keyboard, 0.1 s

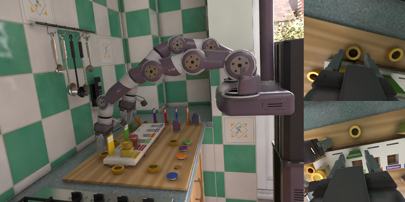R -166 303 1133, -26 96 8, 29 0 96, 62. L -265 379 1020, -19 98 5, 25 0 97, 66. Base. Camera 443, -2 18 98, 100 10 0

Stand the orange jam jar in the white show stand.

R> d1 r3 w13 q1
